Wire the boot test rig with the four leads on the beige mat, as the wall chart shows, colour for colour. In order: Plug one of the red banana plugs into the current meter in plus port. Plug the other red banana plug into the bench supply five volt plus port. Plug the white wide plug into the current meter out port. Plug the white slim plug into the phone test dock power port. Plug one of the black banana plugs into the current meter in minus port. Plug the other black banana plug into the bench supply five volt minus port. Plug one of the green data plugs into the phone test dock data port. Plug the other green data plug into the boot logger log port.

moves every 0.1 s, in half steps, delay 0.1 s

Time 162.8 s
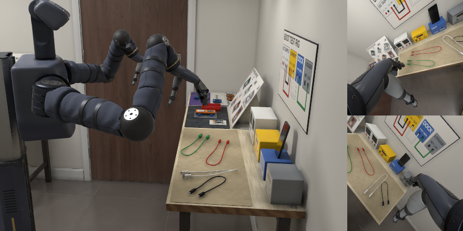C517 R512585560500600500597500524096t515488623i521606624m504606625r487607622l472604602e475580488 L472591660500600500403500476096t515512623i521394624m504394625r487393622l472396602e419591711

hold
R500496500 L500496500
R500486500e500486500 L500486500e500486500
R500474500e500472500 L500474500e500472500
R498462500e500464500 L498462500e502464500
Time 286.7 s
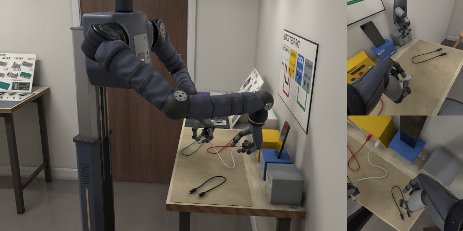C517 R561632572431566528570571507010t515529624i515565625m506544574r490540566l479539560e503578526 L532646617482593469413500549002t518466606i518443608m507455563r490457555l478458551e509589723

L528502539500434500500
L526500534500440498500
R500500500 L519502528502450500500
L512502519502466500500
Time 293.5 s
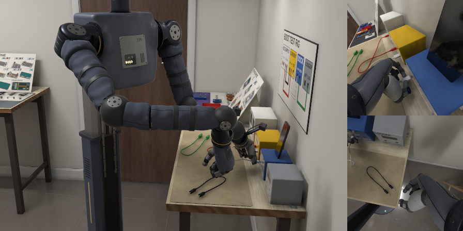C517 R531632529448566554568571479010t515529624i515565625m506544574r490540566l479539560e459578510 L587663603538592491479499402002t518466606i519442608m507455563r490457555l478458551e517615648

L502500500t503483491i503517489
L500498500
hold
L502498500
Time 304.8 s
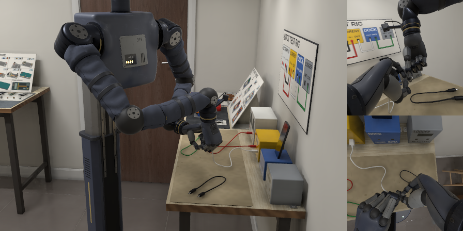C517 R532638588464577553559563449000t515539624i517557626m506544569r490540561l479539555e466592531 L534640592540563434430568522002t518466606i519443609m507455563r490457555l478458551e517597701

Lt500498499i500502499
Rm500500497r500501498l500501498 Lt500501500i500499500
Lt500502500i500498500
Rm500501497r500501498l500501498 Lt500504501i500497500
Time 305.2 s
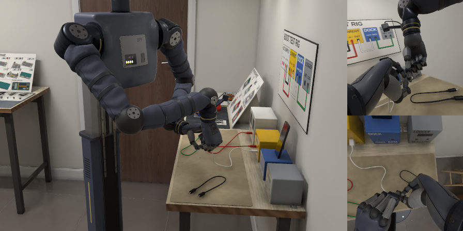C517 R532638588464577554559563449000t515539624i517556626m507544566r490540558l479540553e466592531 L534640592540563434430568523002t518466606i519443609m507455563r490457555l478458551e517597701

Lt500505500i499493500m500500501r500501501l500500501
Lt500504500i499493499m500501505r500502504l500501504
Rt503516494r499502499l500501499 Lm500500506l501503504
Lm500500506r500502506l500501504
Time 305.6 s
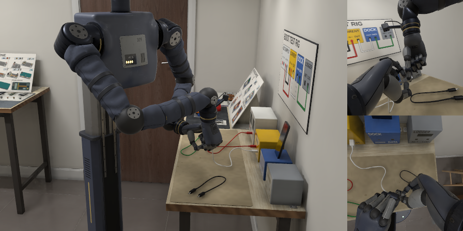C517 R532638588464577554559563449000t515539624i517556626m507545563r490541556l478541551e466592531 L534640592540563434430568523010t518471607i518436608m507455564r490458557l478459552e517597701

Lm500500506r500500504l500500502
Lr500500503l500500502
Lm499501504r500500502
Lr500500502l501500502
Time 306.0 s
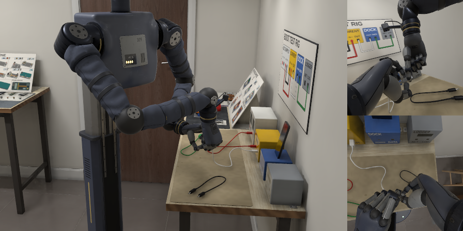C517 R532638588464577553559563449000t515539624i517556626m507545563r490543556l478542551e466592531 L534640592540563434430568523012t518472607i518434608m507456572r490459563l478460556e517597701

Lr500500502
Lr500500502l501500502
L500500502496500498500
L499500506492500499500
L497500512486502501500l500500501
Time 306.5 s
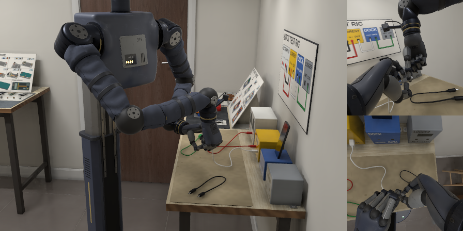C517 R532638588464577554559563449000t515539624i517556626m507545563r490543556l478542551e466592531 L534640592541562433431569522012t518472607i518434608m506457574r490459565l479461559e517597701

L498500518480502502500
L498500520476500500500
L498500520476500500500
R500500500 L497500514482502502500
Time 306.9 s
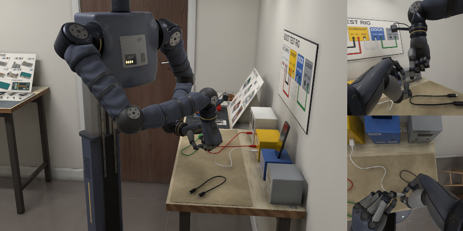C517 R532638588464577553559563449000t515539624i517556626m507545563r490543556l478542551e466592531 L533639595540553425430571513012t518472607i518434608m506457574r490459566l478461560e517596702

L499500508490500501500
Rt504516494
hold
hold
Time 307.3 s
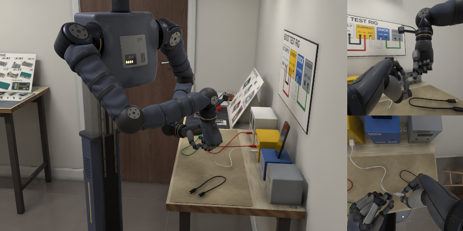C517 R532638588464577553559563449000t515539624i517556626m507545563r490543556l478542551e466592531 L533639597539546421430571507012t518472607i518434608m506457574r490459566l478461560e517595702

hold
hold
hold
L501500494506504499500
L505500487510506501500
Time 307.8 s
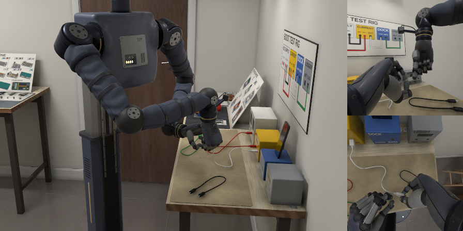C517 R532638588464577553559563449000t516539624i517556626m507545563r490543556l478542551e466592531 L533639597539547421430571507012t518472607i518434608m506457574r490459566l478461560e517596702

L508502481512506501500
L508506477512506501500
L506506479508506501500
L504506483
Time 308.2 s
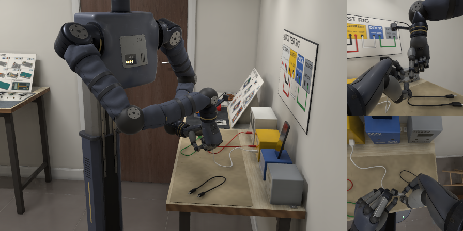C517 R532638588464577553559563449000t516539624i517556626m507545563r490543556l478542551e466592531 L535640593535554423430570516012t518472607i518434608m506457574r490459566l478461560e519595701

L503506490502500500500
hold
L500500498
hold
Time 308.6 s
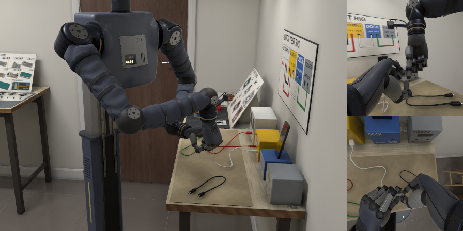C517 R532638588464577553559563449000t516539624i517556626m507545563r490543556l478542551e466592531 L535641591535555424430569518012t518472607i518434608m506457574r490459566l478461560e520596700

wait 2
Lt500495500i500505500
hold
Li500505500
Lt500498500i501505500
Li501505500
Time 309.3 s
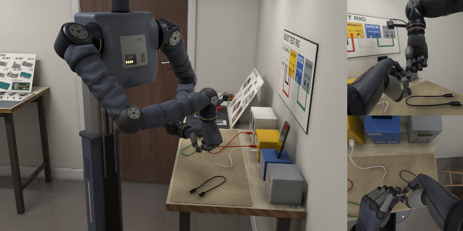C517 R532638588464577554559563449000t516539624i517556626m507545563r490543556l478542551e466592531 L535641591535554424430569518005t518468607i518438608m506457574r490459566l478461560e520596700

Lt500498500i501505500
Lt500501499i500501499
Lt500496497i500505497m500500499r500500499l501500499
Lt501491495i501509494m501500497r500500497l501500497
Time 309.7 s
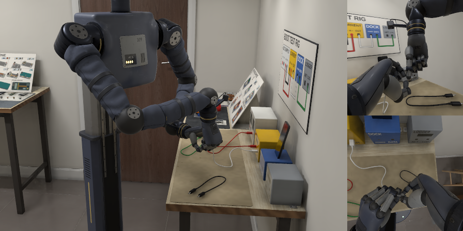C517 R532638588464577553559563449000t516539624i517556626m507545563r490543556l478542551e466592531 L535641591535554424430569518003t518467607i519442608m506457574r490459566l478461560e520596700

Lt501488494i502511493
Lt501490495i502510494m500500497r500500497
Lt501489495i502512494m500500497r500500497l500500498
Lm500500497l500500498
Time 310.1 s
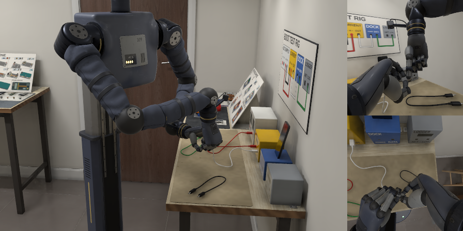C517 R532638588464577554559563449000t516539624i517556626m507545563r490543556l478542551e466592531 L535641591535555424430569518001t518466606i518442607m506457571r490459562l479461557e520596700

Lm500500497r500500497l500500498
Lm500500497r500499497l501499498
Rt503511497i501488496
Rt501503499i500497499 Lm500500497r500499497l500499498
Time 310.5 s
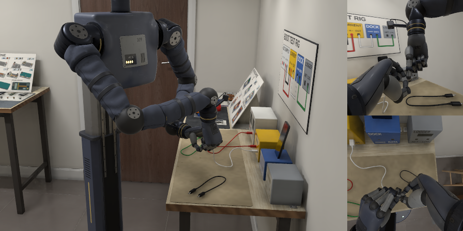C517 R532638588464577554559563449000t516539624i517556626m507545563r490543556l478542551e466592531 L535641591535554424430569517001t518466606i518443608m507457567r490459559l479460554e520596700

Rt500499500i500501500
Rt500498500i500502500
Rt500497500i500503500 Li502512492m500499498r500499499l500499499
Rt500495500i500505500m500500501r500500501l500500501
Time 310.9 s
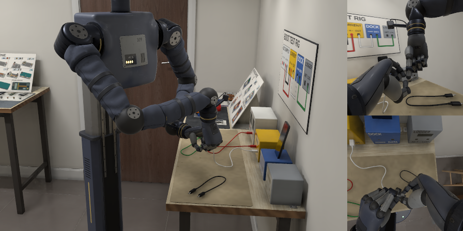C517 R532638588464577554559563449000t516536625i517558626m507545563r490543556l478542551e466592531 L535641591535554424430569518001t518466606i519443608m507457564r490459557l478459552e520596700

Rt500491499i499507499m500499505r500500503l500499504
Rt500493499m500499504r500499504l500499503
Rt499496500i498503500m500498508r500498507l501498505 Lt504488493i494510493m500499500r499499499l500500499
Rm500498505r500499504l500500503
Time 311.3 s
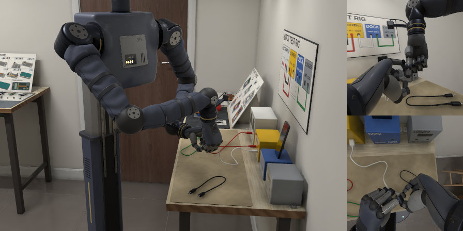C517 R532638588464577554559563449011t516528624i516565625m507544567r490542559l478541554e466592531 L535641591535555424430569518001t516466607i527445608m507456563r490458556l478458551e520596700

Rt500501500r500501504l500500503 Lt503487493i494510494
Rt500501500m500500502r500500502l500500502
Rr500500502
Rm500501502l501500501
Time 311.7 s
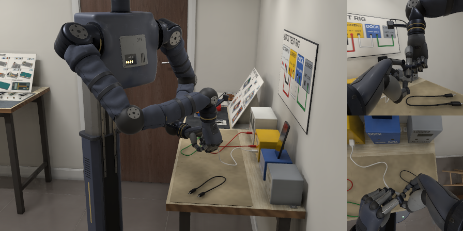C517 R532638588464577554559563449010t515529624i515566626m507542572r490541564l478540558e466592531 L535641591535555424430569518001t516466607i527445608m507455563r490457556l478458551e520596700

Rr500499501l501500501
Lt503488494i493509495
Rm499501501r500499501 Lt503490494i493508495
Rl500499501 Lt503491495
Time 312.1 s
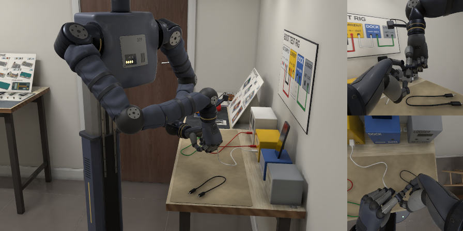C517 R532638588464577554559563449010t515529624i515566626m507543573r490540565l479540559e466592531 L535641591535555424430569518001t516465607i523443609m507455563r490457556l478458551e520596700

Lt502492496
Lt501493496
Lt500493497
hold
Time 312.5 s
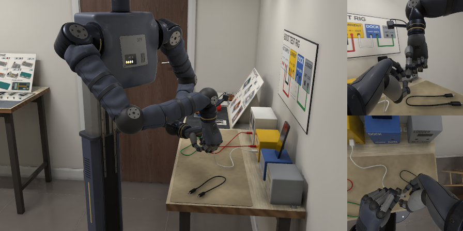C517 R532638588464577554559563449011t515529624i515566626m506543574r490540566l478539560e466592531 L535641591535554424430569518001t517466606i519443609m507455563r490457556l478458551e520596700

Lt500493497
Lt500493497
hold
Lt500493497
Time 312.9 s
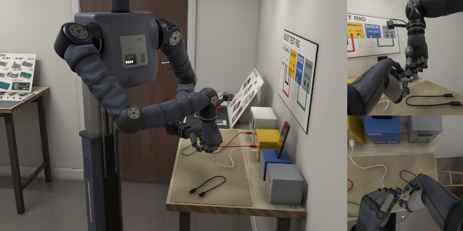C517 R532638588464577554559563449011t515529624i515566626m506543574r490540566l478539560e466592531 L535641591535554424430569518002t516466606i519443608m507455563r490457556l478458551e520596700

hold
R499496494
R501490488
R502480476
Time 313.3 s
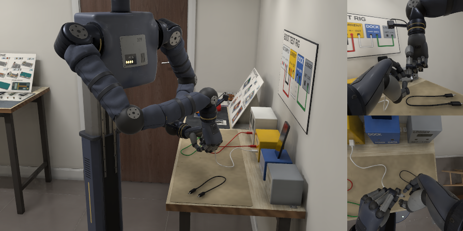C517 R532637588464577553559563449011t515529624i515566626m506543574r490540566l478539560e466592531 L535641591535554424430569518002t515466606i519443608m507455563r490457556l478458551e520596700

R503472466 L500500500
R508468457500498498500 L504502502502492504500
R513466452500494496500 L510504503505484506500
R524470441495486488500 L521506506509470511500
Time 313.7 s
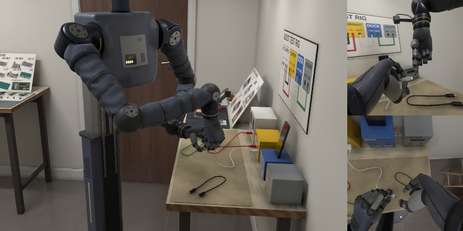C517 R534631580465577553560562449011t515529624i515566626m506543574r490540566l478539560e466589527 L536642591537556426428568516002t515466606i519444608m507455563r490457556l478458551e519597700

R539474428492476481500 L531506509514456515500
R550478417491468473500 L535508510514446519500
R557480408493462467500 L539510512512442523500e441544458
R561480403494460462500e486470459 L541510512509440525500e446544445
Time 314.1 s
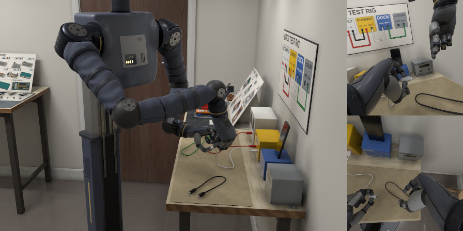C517 R543626564468585542577549460011t515529624i515566626m506543574r490540566l478539560e466583520 L543644594551567446419558495002t515466606i519443608m507455563r490457556l478458551e509602696

R563482403498458460500 L541510510507440525500e449544435
R562484401502458460500 L539510512503440526500
R560484401504460461500 L539510512499440526500
R557484408506464463500 L541510512496440524500
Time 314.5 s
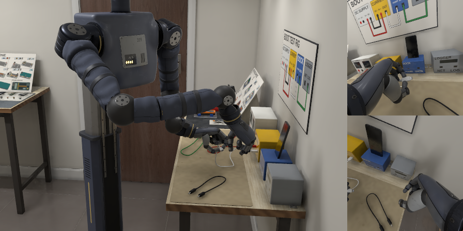C517 R557623543482592534596524487011t515529624i515566626m506543574r490540566l478539560e463578513 L552646598555579471418542460002t515466606i519443608m507455563r490457556l478458551e499611683

R552486418509466467500 L541512510492440525500
R540492440508474475500 L541512512488440523500e489522411
R524496461505484485500 L541510512486442522500e499516414
R510498483 L541510512484442520500e503510415
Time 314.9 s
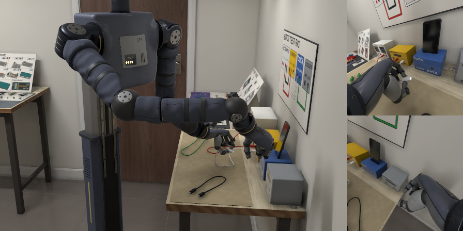C517 R567620527493593536599504509011t515529624i515566626m506543574r490540566l478539560e467575514 L561649601548587488438525426002t515466606i519443608m507455563r490457556l478458551e493617665

R504498496500498496500 L541510512480440518500e507506415
L541510512479442514500e516502422
R498502500500500500500 L541510510479444510500e530498435
L541516508481450506500e540496454
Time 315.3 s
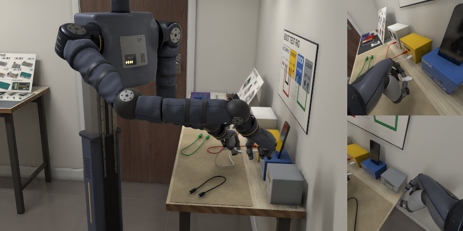C517 R568620526495593537599501511011t515529624i515566626m506543574r490540566l478539560e468574515 L569652603541591494473506404002t515466606i519443608m507455563r490457556l478458551e495619648

L541522506484460504500e539494464
L539528504490476503500
L536532500494490503500
L532534499
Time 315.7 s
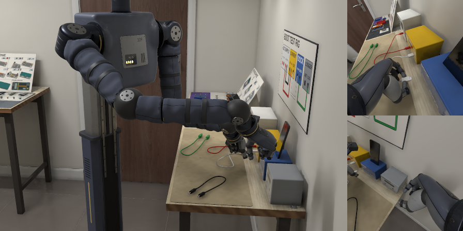C517 R568620526494593537599502511011t515529624i515566626m506543574r490540566l478539560e468574515 L578657604540592495498496400002t515466606i519443608m507455563r490457556l478458551e502618639

L528530497
L518520498
L510510499
L504504500
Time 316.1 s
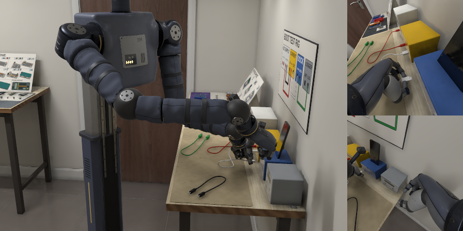C517 R568620526494593537599502511011t515529624i515566626m506543574r490540566l478539560e468574515 L583663604539592495498495400002t515466606i519443608m507455563r490457556l478458551e506617637

hold
hold
L504498500500496500500
L508498499498494500500
L512498499498492500500
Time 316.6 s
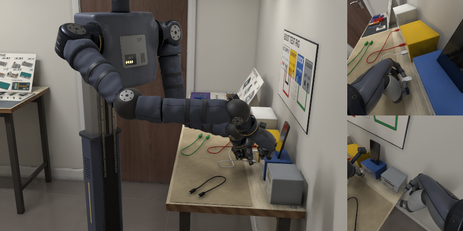C517 R568620526494593537599502511011t515529624i515566626m506543574r490540566l478539560e468574515 L583663604539592495499495400002t515466606i519443608m507455563r490457556l478458551e507617636

L512498499498490500500
L510496497498492498500
L506498497498496498500
hold
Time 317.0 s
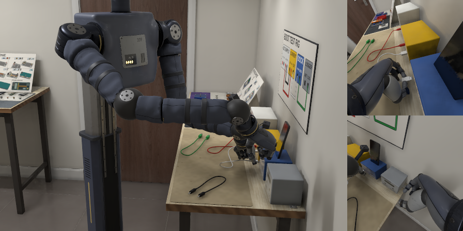C517 R568620526494593537599502511011t515529624i515566626m506543574r490540566l478539560e468574515 L586663603540592496505493400002t515466606i519443608m507455563r490457556l478458551e509616633

hold
hold
L502500500t501492496i502510494
L506500499
L508498499
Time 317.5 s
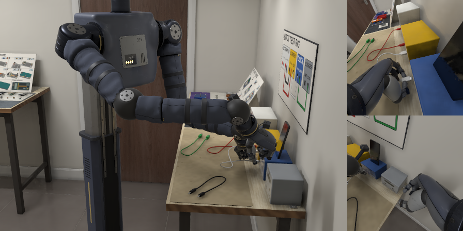C517 R568620526494593537599502511011t515529624i515566626m506543574r490540566l478539560e468574515 L586663603540591496506493400002t514466606i519443608m507455563r490457556l478458551e509616633

L508498499t501492496
Lt505491496
L506500499500500500500
R502500500
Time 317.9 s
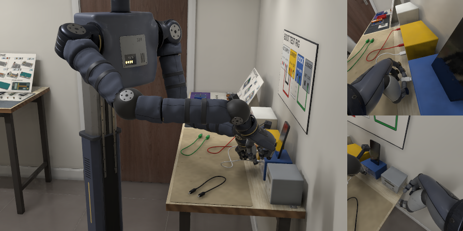C517 R567620526494593537599502511011t515529624i515566626m506543574r490540566l478539560e468574515 L587663603540591496506493400001t513466606i520444608m507455563r490457556l478458551e510615633

hold
hold
hold
L502498500
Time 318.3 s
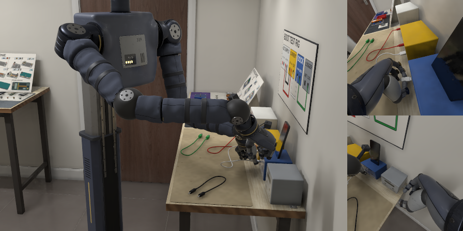C517 R568620526494593537599502511011t515529624i515566626m506543574r490540566l478539560e468574515 L587663603540592496506493400001t514466606i520444608m507455563r490457556l478458551e510615633

L498498500
L496500500
L494500503
hold
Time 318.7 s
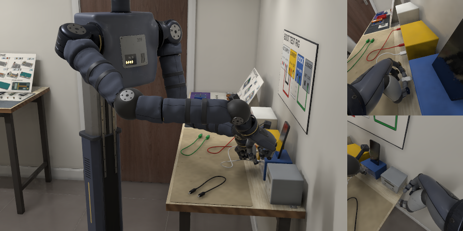C517 R568620526494593537599502511011t515529624i515566626m506543574r490540566l478539560e468574515 L587663603540591496506493400002t516466607i520443608m507455563r490457556l478458551e509616633

hold
hold
hold
hold
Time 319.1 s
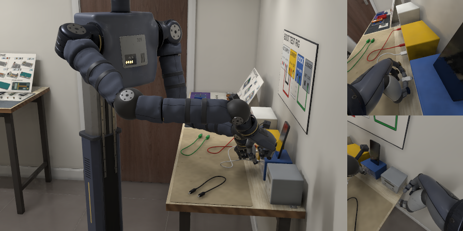C517 R568620526494593537599502511011t515529624i515566626m506543574r490540566l478539560e468574515 L586663603540591496506493400002t517466607i520443608m507455563r490457556l478458551e509616633

L502500498
L504498498
L506498499
L506498499
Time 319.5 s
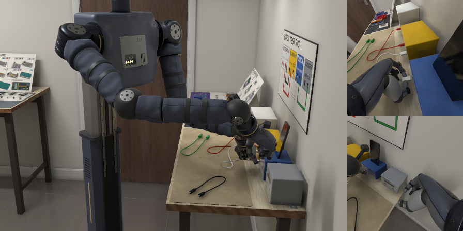C517 R568620526494593537599502511011t515529624i515566626m506543574r490540566l478539560e468574515 L586663603540592496506493400002t517466607i520443608m507455563r490457556l478458551e509616633

hold
hold
hold
hold
